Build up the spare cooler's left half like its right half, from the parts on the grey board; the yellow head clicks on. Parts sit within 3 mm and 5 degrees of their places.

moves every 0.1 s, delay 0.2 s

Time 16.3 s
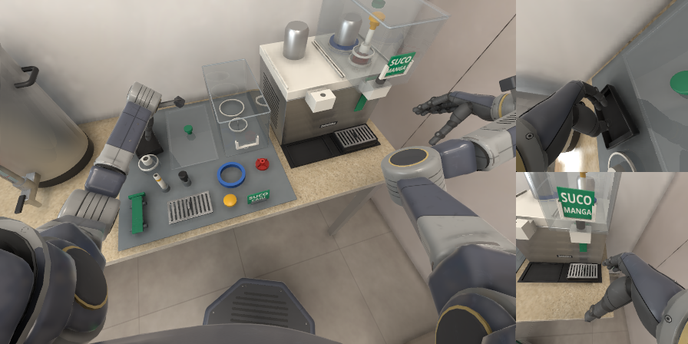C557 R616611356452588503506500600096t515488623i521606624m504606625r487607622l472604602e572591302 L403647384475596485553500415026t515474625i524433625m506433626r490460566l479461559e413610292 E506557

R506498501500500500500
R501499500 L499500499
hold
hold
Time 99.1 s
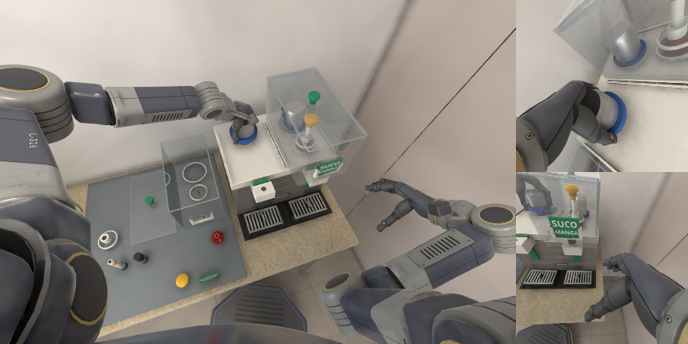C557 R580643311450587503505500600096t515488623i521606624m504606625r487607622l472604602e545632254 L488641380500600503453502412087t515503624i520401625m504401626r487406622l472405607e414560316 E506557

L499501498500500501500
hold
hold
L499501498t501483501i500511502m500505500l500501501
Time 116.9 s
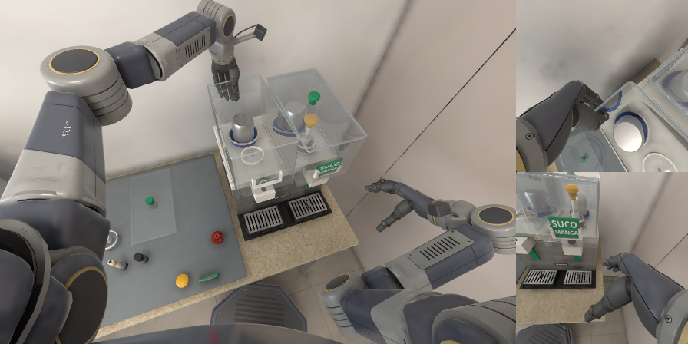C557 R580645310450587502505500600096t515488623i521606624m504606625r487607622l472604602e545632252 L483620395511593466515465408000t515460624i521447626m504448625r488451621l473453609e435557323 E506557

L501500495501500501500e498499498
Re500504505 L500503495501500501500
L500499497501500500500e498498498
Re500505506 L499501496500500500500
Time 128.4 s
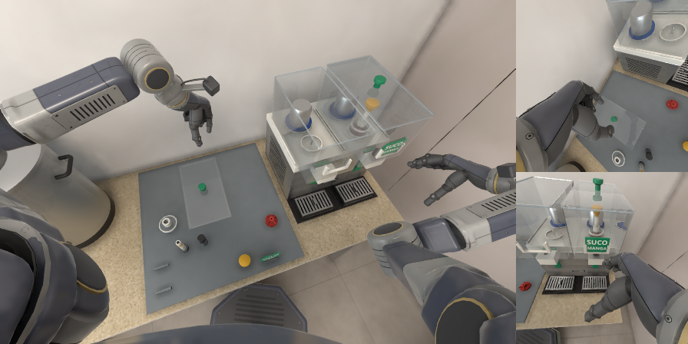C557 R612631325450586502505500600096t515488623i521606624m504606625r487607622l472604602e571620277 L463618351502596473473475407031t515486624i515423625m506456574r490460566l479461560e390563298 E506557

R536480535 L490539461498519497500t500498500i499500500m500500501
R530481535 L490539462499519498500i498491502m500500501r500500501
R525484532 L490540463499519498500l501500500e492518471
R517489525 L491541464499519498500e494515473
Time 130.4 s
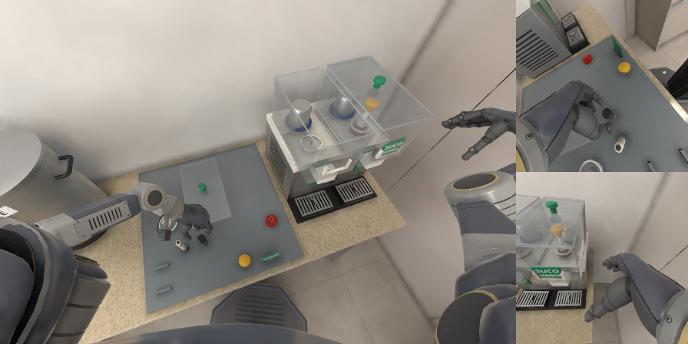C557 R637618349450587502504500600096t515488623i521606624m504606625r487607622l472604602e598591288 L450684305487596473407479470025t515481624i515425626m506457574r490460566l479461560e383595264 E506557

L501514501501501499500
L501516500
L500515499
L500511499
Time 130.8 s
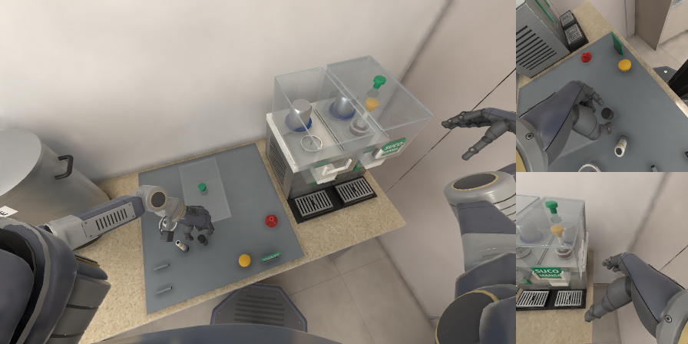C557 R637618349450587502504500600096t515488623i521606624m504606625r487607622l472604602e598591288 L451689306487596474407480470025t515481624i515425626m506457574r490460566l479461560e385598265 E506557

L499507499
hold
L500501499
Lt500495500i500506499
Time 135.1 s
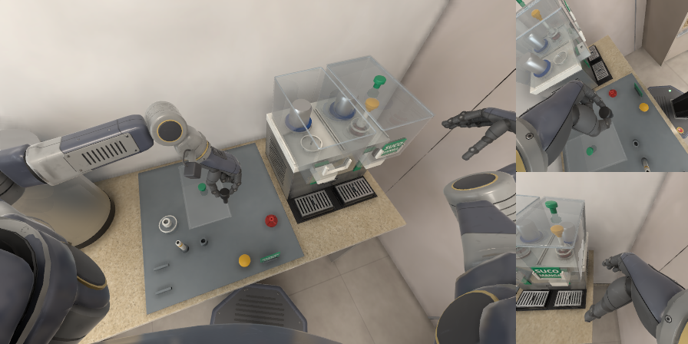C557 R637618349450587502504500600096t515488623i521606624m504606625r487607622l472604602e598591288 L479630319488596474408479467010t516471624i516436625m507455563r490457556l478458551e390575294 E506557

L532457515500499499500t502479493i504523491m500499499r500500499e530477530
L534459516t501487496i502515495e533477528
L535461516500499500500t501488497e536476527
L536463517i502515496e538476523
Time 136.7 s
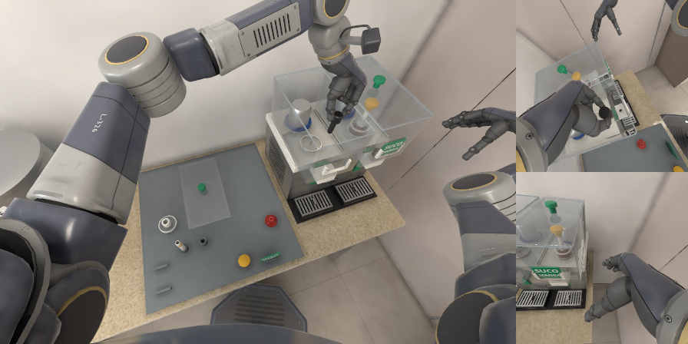C557 R636619349450587502504500600096t515488623i521606624m504606625r487607622l472604602e597591288 L548597348488595472410478463011t516471624i515437625m507454562r490457555l478458551e459554323 E506557

L504543496e505524498
L502541494t502474491i505527489e504521498
L501534494t501482494i503519493
L501528495t500487497i502514496
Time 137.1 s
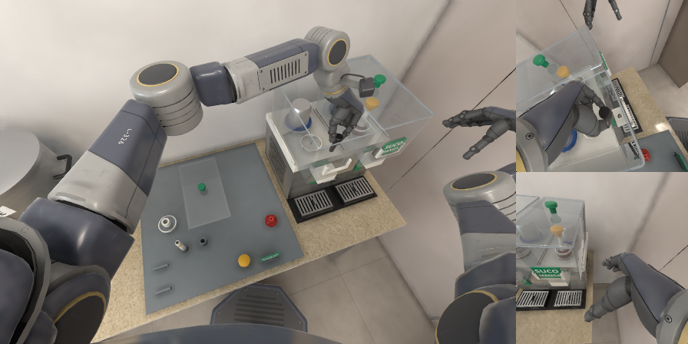C557 R636618349450587502504500600096t515488623i521606624m504606625r487607622l472604602e597591288 L553617348489595472410479462011t516471624i515437625m507454562r490457555l478458551e463563322 E506557

L500519496
L499512497
Lt501487496
L499501499
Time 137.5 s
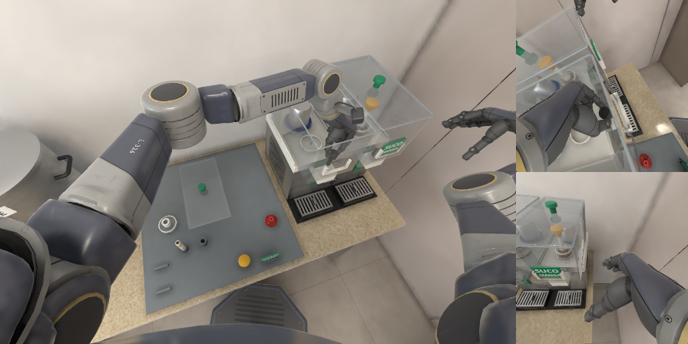C557 R636618349450587502504500600096t515488623i521606624m504606625r487607622l472604602e597591288 L554630347489596473410479462012t515472624i515436626m507454562r490457555l478458551e464570321 E506557

L499499499
hold
hold
hold
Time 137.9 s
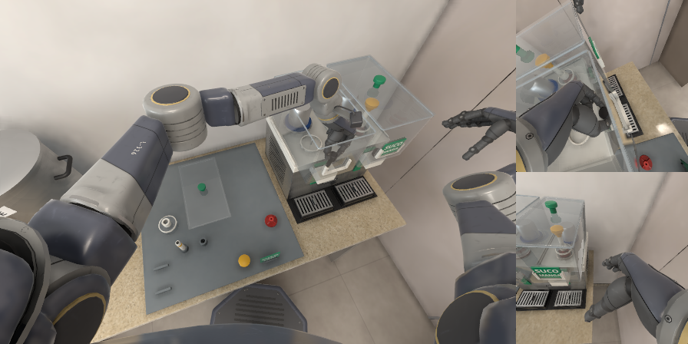C557 R636618349450587502504500600096t515488623i521606624m504606625r487607622l472604602e597591288 L555631346489596473410479462012t515472624i515436626m507454562r490457555l478458551e464571321 E506557

L498498499
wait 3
L498499498
L498500497
L497502496501500499500
L497503494
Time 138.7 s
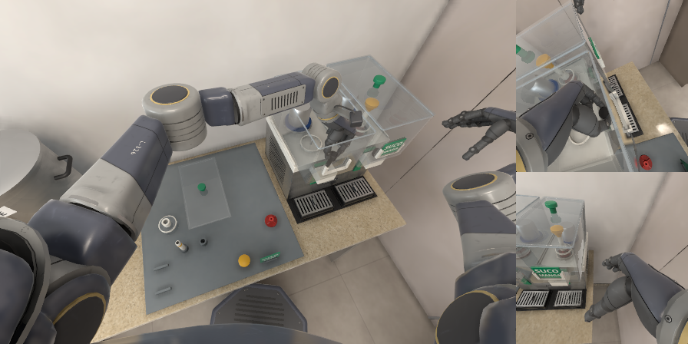C557 R636618349450587502504500600096t515488623i521606624m504606625r487607622l472604602e597591288 L554631346489596473410479462012t515472624i515436626m507454562r490457555l478458551e464571321 E506557

L497503494501500498500
L497503496
L498504497501500499500
L498505498
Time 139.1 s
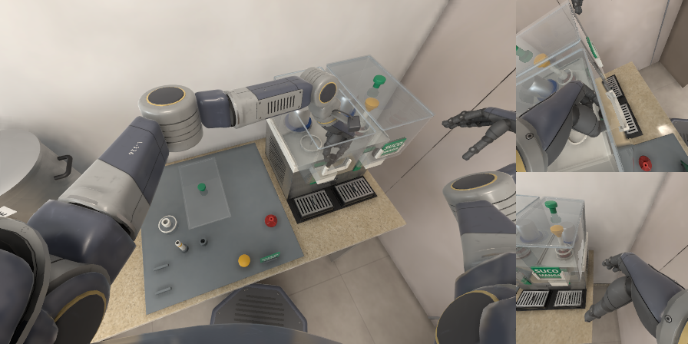C557 R636618349450587502504500600096t515488623i521606624m504606625r487607622l472604602e597591288 L554632345491596474410481462012t515472624i515436626m507454562r490457555l478458551e461572322 E506557

L498505498
L498505499
L498505499
L498505498
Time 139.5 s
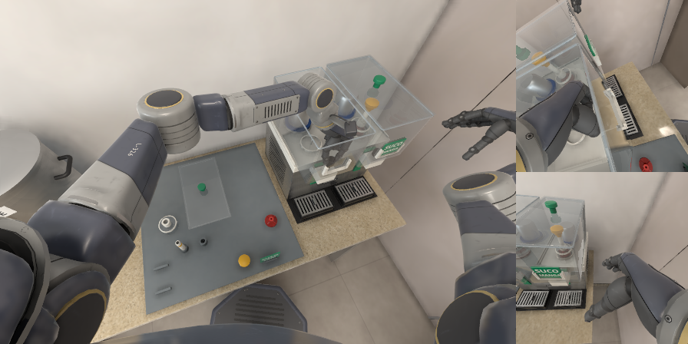C557 R636618349450587502504500600096t515488623i521606624m504606625r487607622l472604602e597591288 L554635344492596475410482461012t515472624i515436626m507454562r490457555l478458551e460573322 E506557

L498505498
L498505498
L498505498
L498505498
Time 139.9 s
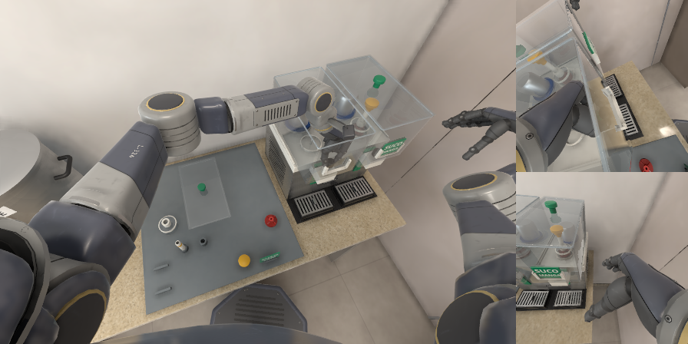C557 R636618349450587502504500600096t515488623i521606624m504606625r487607622l472604602e597591288 L553637344492596475410482461012t515472624i515436626m507454562r490457555l478458551e460575321 E506557

L498505498
L498505498e502500499
L498505498t502484496i503518494
L498504498t503481494i504521492
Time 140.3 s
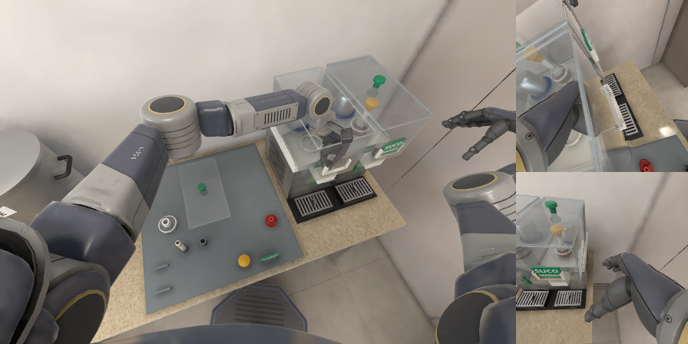C557 R636618349450587502504500600096t515488623i521606624m504606625r487607622l472604602e597591288 L553640344492596475410482461012t515472624i515436626m507454562r490457555l478458551e460576321 E506557

L498505498t503478493i504524491
L498505498t503475491i504526489
L498504498t503472490i505528488
Lt504471489i501530486
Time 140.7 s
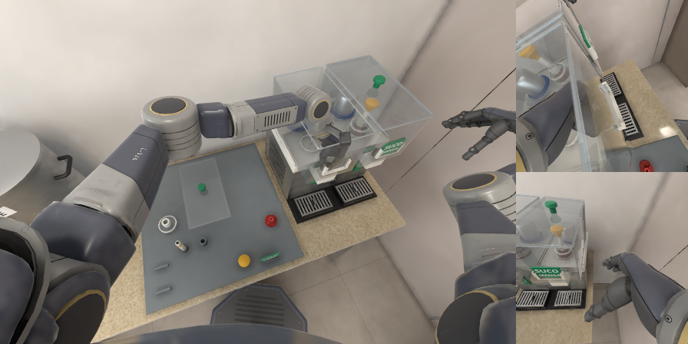C557 R636618349450587502504500600096t515488623i521606624m504606625r487607622l472604602e597591288 L553642344492596475410482461011t515472624i515437625m507454562r490457555l478458551e461577321 E506557

Lt511473490i494529486
L499500498t513472489i501530486
Li503529487
hold
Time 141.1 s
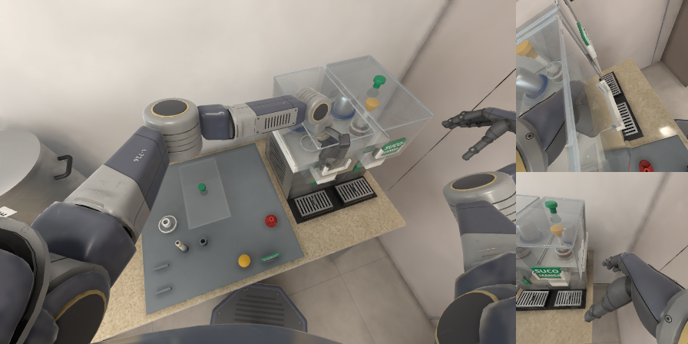C557 R636618349450587502504500600096t515488623i521606624m504606625r487607622l472604602e597591288 L553643344492596474409482461010t510471624i518437625m507454562r490457555l478458551e461578321 E506557

Lt503484495i503515495
Lt497500500i500500501
Lt497501500i500499500
Lt498502500i500497500
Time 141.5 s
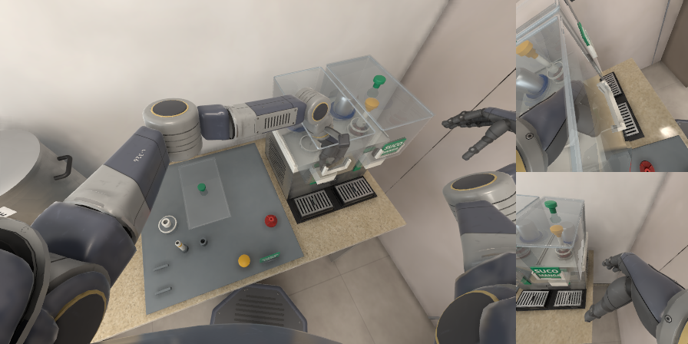C557 R636618349450587502504500600096t515488623i521606624m504606625r487607622l472604602e597591288 L553643344492596475409482461011t516472624i516437625m507454562r490457555l478458551e461578320 E506557

Lt499503499i500496499
Lt500507500i500492500m500501503r500501502l500501501
Lt501505500i499491500m500502507r500502506l501502505
Li499491500m500502507r500501504l500501504
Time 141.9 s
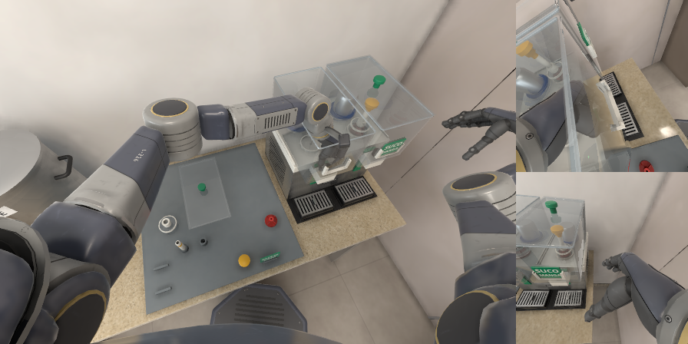C557 R636618349450587502504500600096t515488623i521606624m504606625r487607622l472604602e597591288 L553643344492596475410482461016t513475624i516434625m507454562r490457555l478458551e461578321 E506557

Li499492500m500501507r500503504l501502504
Lt501500500i499493500m500500505r500501505l501501504
Li499494501m500500504l501501504
Lr500499503
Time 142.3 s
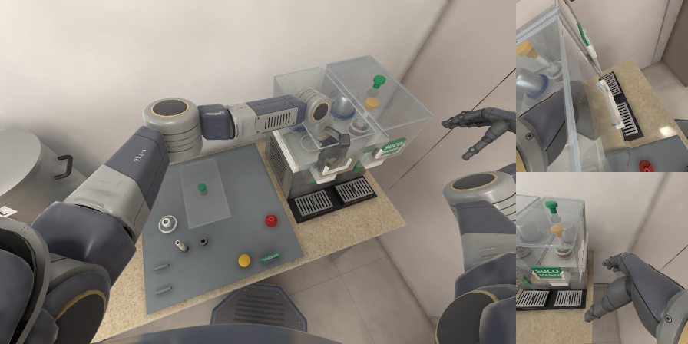C557 R636618349450587502504500600096t515488623i521606624m504606625r487607622l472604602e597591288 L553643344492596475410482461023t514480624i515427625m507457570r490459561l478460555e461577321 E506557

Lr500500502
L499501499l500500501
L499499499
L498495500i500497501
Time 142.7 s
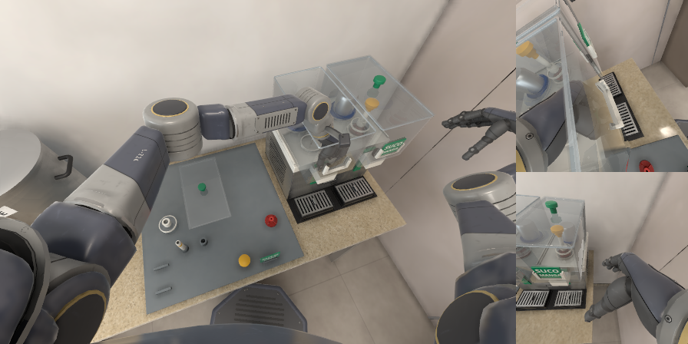C557 R636618349450587502504500600096t515488623i521606624m504606625r487607622l472604602e597591288 L554643344492596475410482461024t515480624i515426625m507457574r490460565l479461559e461577321 E506557

L498485501
L497471504i500502500
L496458505501500500500i500504499e499478505
L495450506e499471505
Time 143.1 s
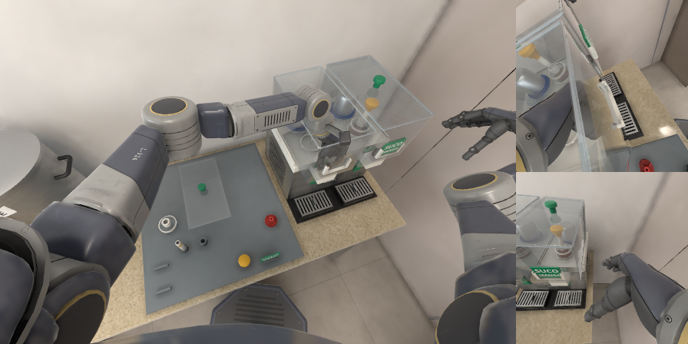C557 R636618349450587502504500600096t515488623i521606624m504606625r487607622l472604602e597591288 L553640345492596474410482461025t515480624i515422626m507457574r490460566l479461560e460576321 E506557

L494445505503500501500t500509500i500493500
L493444501505501501500t500518500i500483500
L491447493508502501500t500522500i500479500
L486452483510502502500e483468501
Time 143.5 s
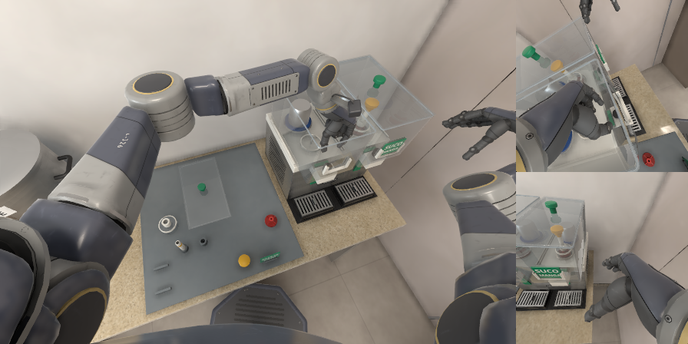C557 R636618349450587502504500600096t515488623i521606624m504606625r487607622l472604602e597591288 L552620348491597477410482461026t515482624i515424625m507457574r490460566l479461560e459565323 E506557

L482461472511502503500e478466499
L477473463511502503500e477472498
L475490456511502503500e476479497
L475506454511502502500e479483496
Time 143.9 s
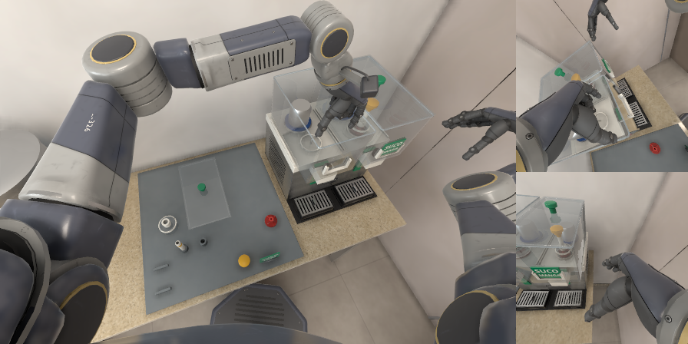C557 R636618349450587502504500600096t515488623i521606624m504606625r487607622l472604602e597591288 L546599342488599492409486461058t515503624i515404625m507457574r490460566l479461560e451551323 E506557

L476520456511502502500
L478531459511502503500
L480538463511502503500
L481543466511502503500
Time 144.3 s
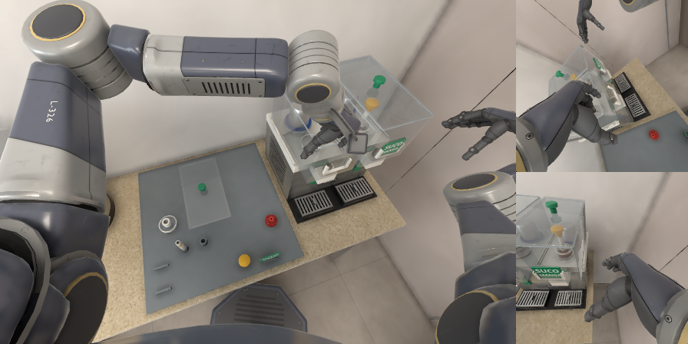C557 R636618349450587502504500600096t515488623i521606624m504606625r487607622l472604602e597591288 L536601324485598510408490461059t515504624i515403625m507457574r490460566l479461560e441543322 E506557

L481546470511502503500e516514504
L482548472511503502500e521521504
L484549475511502502500e528529503
L484549476511502502500e531535501
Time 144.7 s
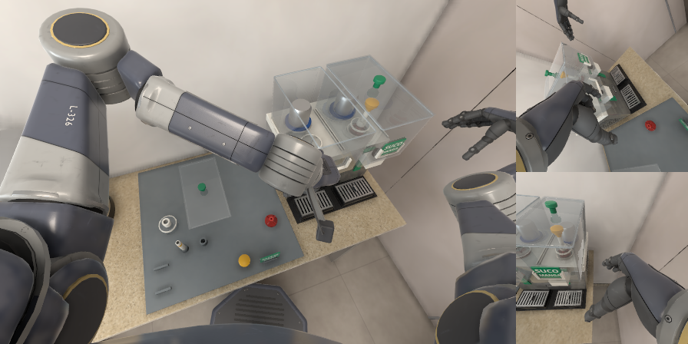C557 R636618349450587502504500600096t515488623i521606624m504606625r487607622l472604602e597591288 L527619311481595527408492463059t515504624i515403625m507457574r490460566l479461560e445546323 E506557

Re501499500 L485549477512502502500e533540498
L485550478512502502500e535544493
L485551479512502503500e534545489
L485552480511502503500e530547484
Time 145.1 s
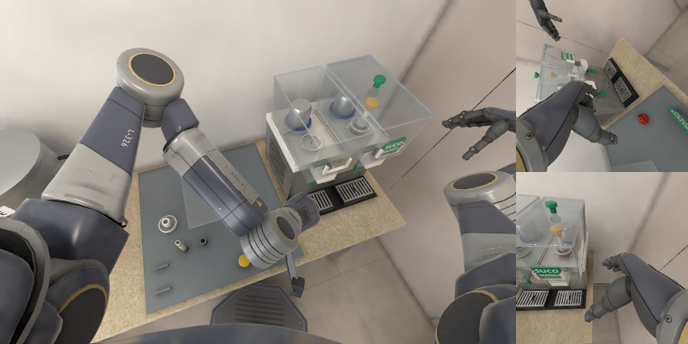C557 R636618349450587502504500600096t515488623i521606624m504606625r487607622l472604602e597591288 L520641301480588543407496465059t515504624i515403625m507457574r490460566l479461560e458561324 E506557

L485552481511502502500e528548478
L486552482511502502500e524547474
L487548484510502502500e518543473
L489542487508502502500e512536475
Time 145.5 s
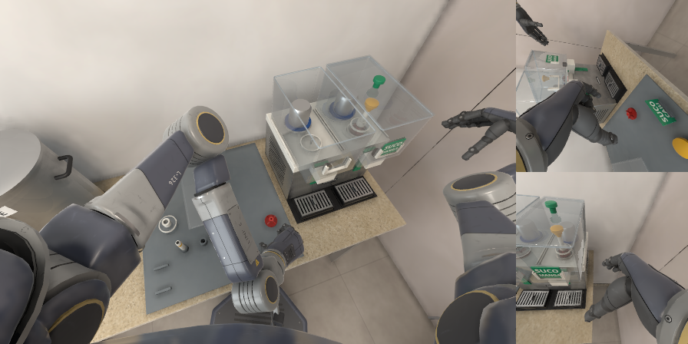C557 R636618349450587502504500600096t515488623i521606624m504606625r487607622l472604602e597591288 L513664293478578558406498467059t515504624i515403625m507457574r490460566l479461560e472582316 E506557

L493531491506501501500e506525482
L496520495e502514489
L498510498
hold
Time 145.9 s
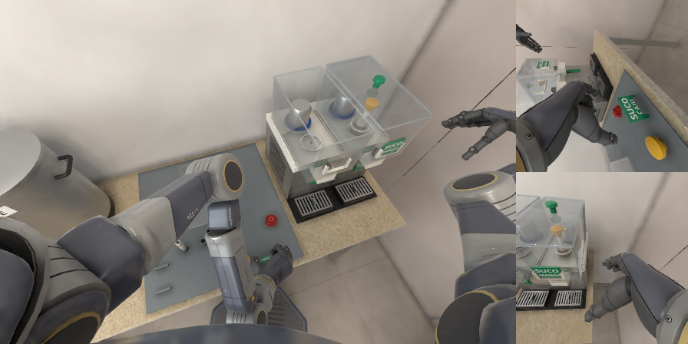C557 R636618349450587502504500600096t515488623i521606624m504606625r487607622l472604602e597591288 L509682288478570568405500469059t515504624i515403625m507457574r490460566l479461560e478599305 E506557

L499500499500500500500
hold
hold
hold
L500500500
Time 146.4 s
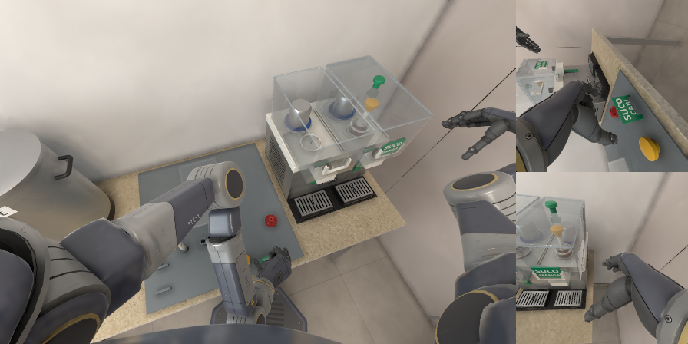C557 R636619349450587502504500600096t515488623i521606624m504606625r487607622l472604602e597591288 L509684288478569569405500469059t515504624i515403625m507457574r490460566l479461560e478601304 E506557

hold
L500500500
hold
hold
hold
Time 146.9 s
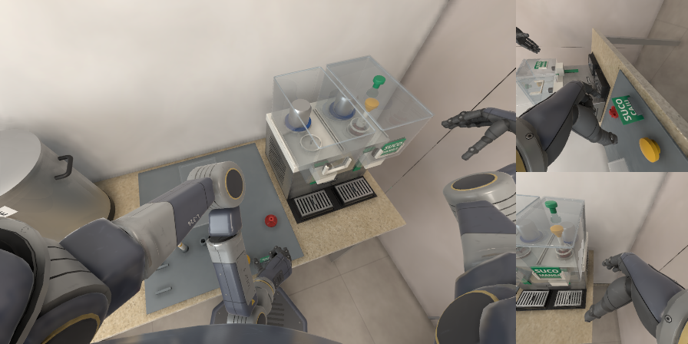C557 R636619349450587502504500600096t515488623i521606624m504606625r487607622l472604602e597591288 L509685288478569569405500469059t515504624i515403625m507457574r490460566l479461560e478601304 E506557

L499502499
L500506499
L500511499
L500514499500499500500
L500515499
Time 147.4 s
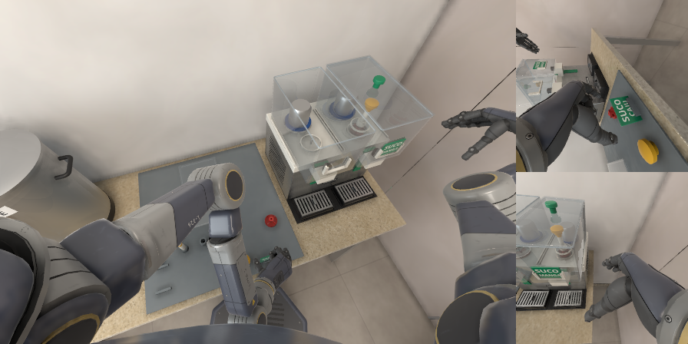C557 R636618349450587502504500600096t515488623i521606624m504606625r487607622l472604602e597591288 L510687288478569569405500469059t515504624i515403625m507457574r490460566l479461560e478601303 E506557

L500515499
L499511499
L499507499
hold
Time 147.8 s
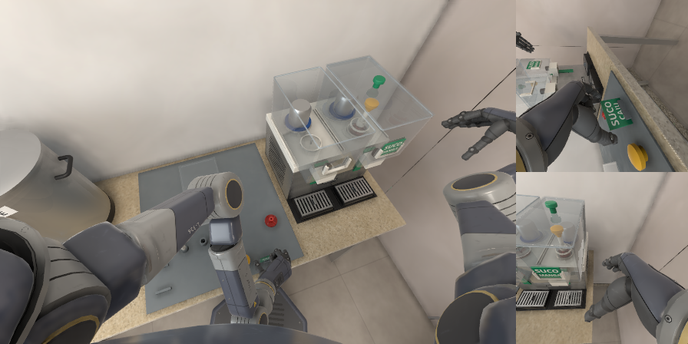C557 R636618349450587502504500600096t515488623i521606624m504606625r487607622l472604602e597591288 L510693288477569568405500468059t515504624i515403625m507457574r490460566l479461560e477605301 E506557

hold
Lt500495500i500504500
Li500505500
Lt500495500i500505500
Lt500495500i500505500
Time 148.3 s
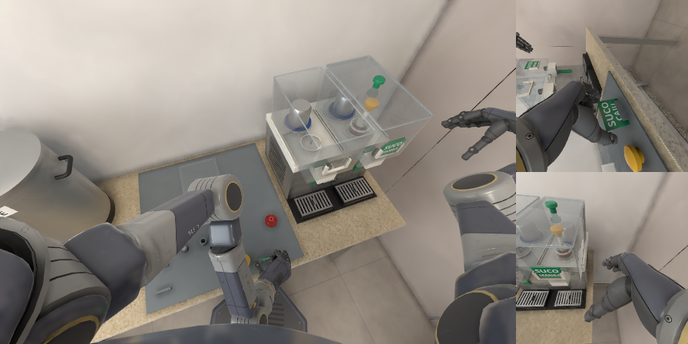C557 R636618349450587502504500600096t515488623i521606624m504606625r487607622l472604602e597591288 L510694288477569568405500469057t515503624i515404625m507457574r490460566l479461560e477606300 E506557

Lt500495500i500505500
Lt500495500i500505500
Lt500495500i500505500
Lt500495500i500505500
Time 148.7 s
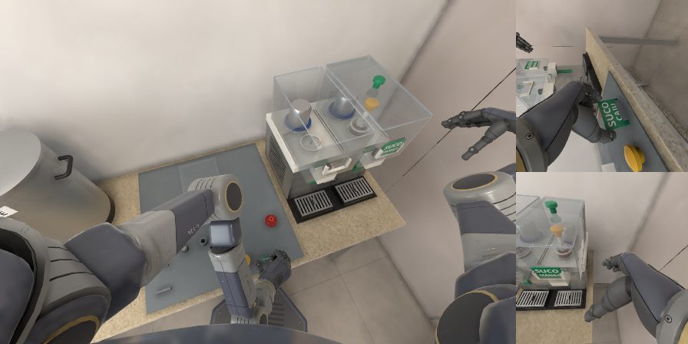C557 R636618349450587502504500600096t515488623i521606624m504606625r487607622l472604602e597591288 L510694288477569568405500469046t515496624i515412625m507457574r490460566l479461560e477606300 E506557

Lt500496500i500505500
Lt500496500i500505500
Lt500496500i500505500
Li500505500
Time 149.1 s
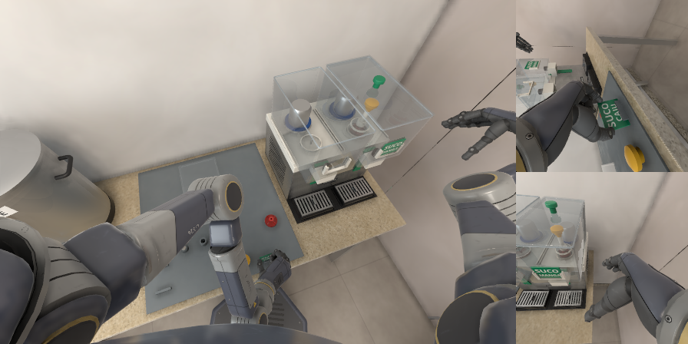C557 R636618349450587502504500600096t515488623i521606624m504606625r487607622l472604602e597591288 L510694288477569568405500469038t515490624i515418625m507457574r490460566l479461560e477606300 E506557

Lt500496500i500505500
Lt501497500i501504500
Lt501490499i502511499m500500498r500499498l500499498
Lt501483498i502517497m500500497r500500497l501500497
Lt501481497i502519496m500500497r500500497l501500497
Lm500500497r500500497l501499497
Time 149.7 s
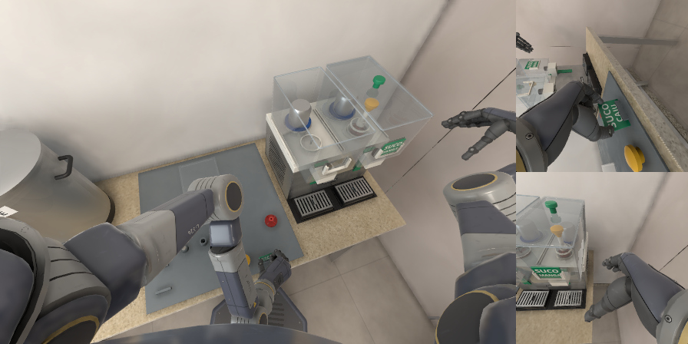C557 R636618349450587502504500600096t515488623i521606624m504606625r487607622l472604602e597591288 L510694288477569568405500469033t515488625i515422626m507457573r490460566l479461559e477606300 E506557

Lm500500497r500500497l501500497
Lm500500497r500500497l500500498
Lm500500497r500500497l500500498
hold
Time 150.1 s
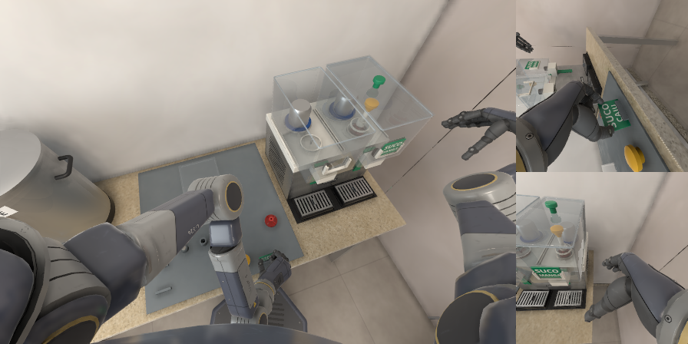C557 R636619349450587502504500600096t515488623i521606624m504606625r487607622l472604602e597591288 L510694288477569568405500469033t515488624i515422626m507457569r490460561l479461555e477606300 E506557

L500495500m500500497r500499497l500499498
L501488501e504492506
L504476504501500500500e505485510
L508465507502500500500m500499498r499499499l500499499e504479514
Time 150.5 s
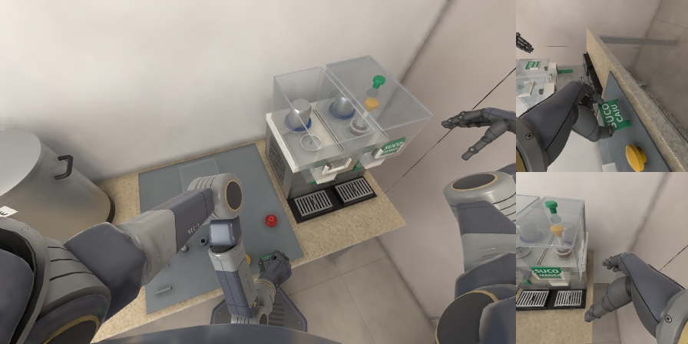C557 R636618349450587502504500600096t515488623i521606624m504606625r487607622l472604602e597591288 L510693288477569568405500469033t515488624i516422626m507457565r491459558l479460552e477606300 E506557

L514457510503500499500e504474516
L519453511503500499500e505472516
L522451511503500499500m500499499r500498499l500499499e507470514
L523450509504500499500e507472511
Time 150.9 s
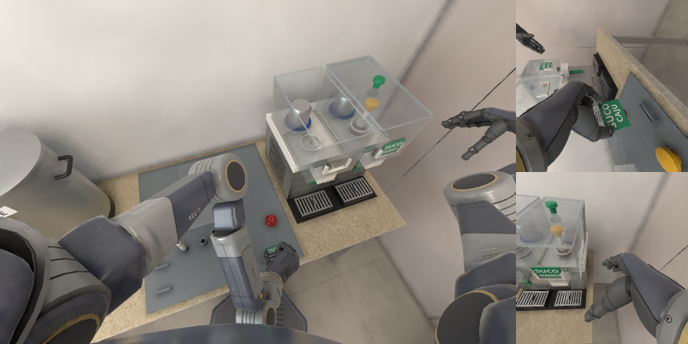C557 R636618349450587502504500600096t515488623i521606624m504606625r487607622l472604602e597591288 L515677292478568570405502469034t515488624i516422626m507456563r490458557l478459551e479597306 E506557

L524450507504500499500e508472508
L524451507504500499500e508472507
L525451508504500499500e507470507
L526452510504500499500e506471505
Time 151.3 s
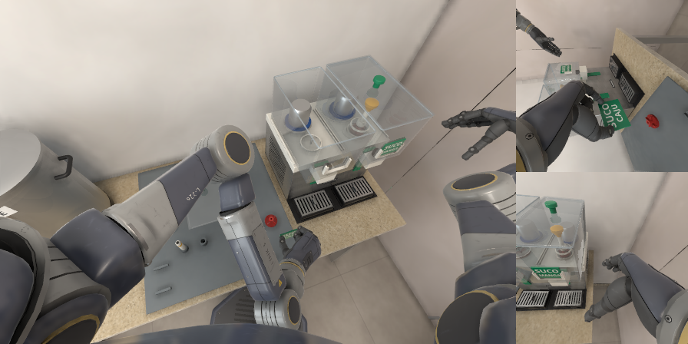C557 R636618349450587502504500600096t515488623i521606624m504606625r487607622l472604602e597591288 L526655296479564574405505469034t515488624i516422626m507455562r490457556l478458550e482584311 E506557

L526455514504500499500e503472505
L526457519504500499500e500470506
L526460525503501499500e496471506
L526464530503501499500e493474506
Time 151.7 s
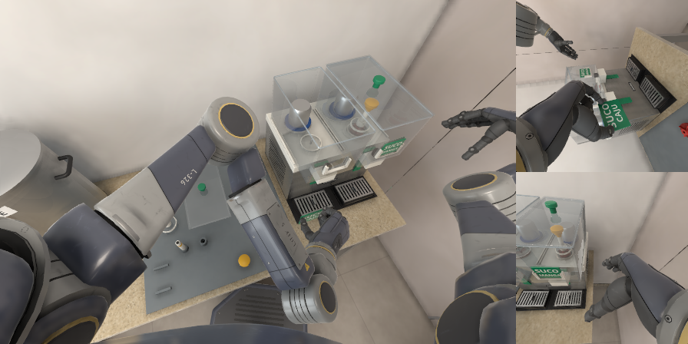C557 R636618349450587502504500600096t515488623i521606624m504606625r487607622l472604602e597591288 L538634302480561577405507469034t515488624i516422626m507455562r490457556l478458550e485572313 E506557

L525468535504500499500e492476506
L524472538504500499500e493479504
L521479539503501499500e490486505
L516486537503501499500e491491504
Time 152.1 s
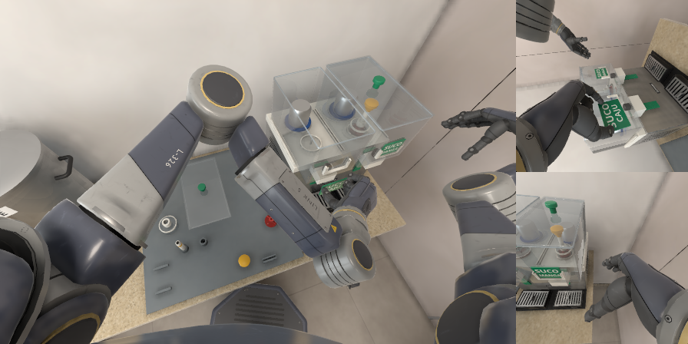C557 R636619349450587502504500600096t515488623i521606624m504606625r487607622l472604602e597591288 L550619316481557580405510470034t515488624i516422626m507455562r490457556l478458550e483560315 E506557

L509493527e495496502
L503498516501500499500e496499502
L500499507
hold
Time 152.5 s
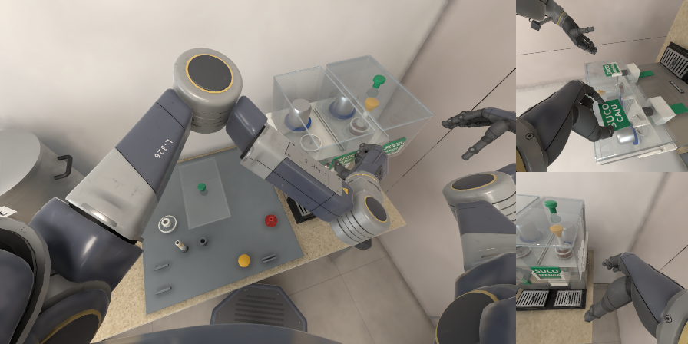C557 R636618349450587502504500600096t515488623i521606624m504606625r487607622l472604602e597591288 L557614330481554582405511471034t515488624i516422626m507455562r490457556l478458550e480555317 E506557

L499500498
hold
hold
hold
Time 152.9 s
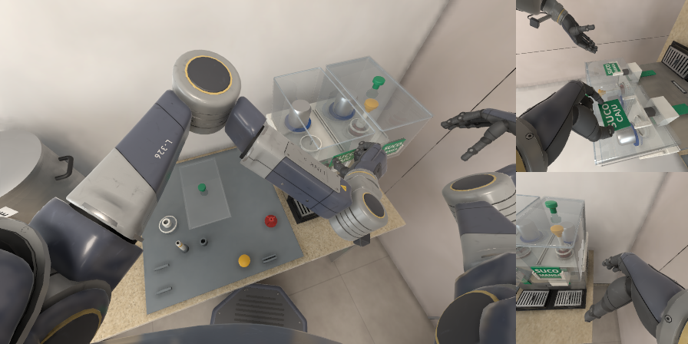C557 R636619349450587502504500600096t515488623i521606624m504606625r487607622l472604602e597591288 L557615332482554582405512471034t515488624i516422626m507455562r490457556l478458550e479556317 E506557

L499500500501500500500
L498501502502501500500
L498503503503501500500
L498504503504501500500
L499505502
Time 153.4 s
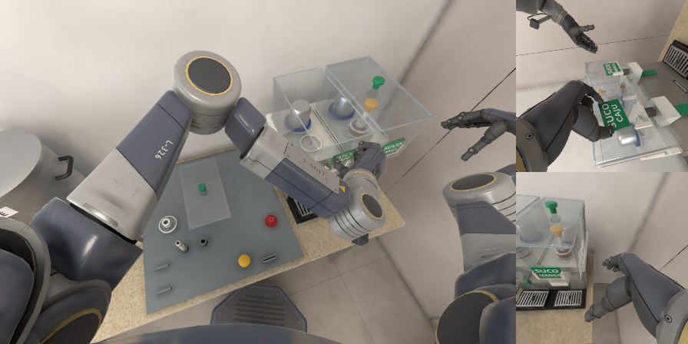C557 R636619349450587502504500600096t515488623i521606624m504606625r487607622l472604602e597591288 L557615332482553583405512472034t515488624i516422626m507455562r490457556l478458550e479556317 E506557

L498506501
L496504499500499500500
L494502498500498500500
L496501498499498501500
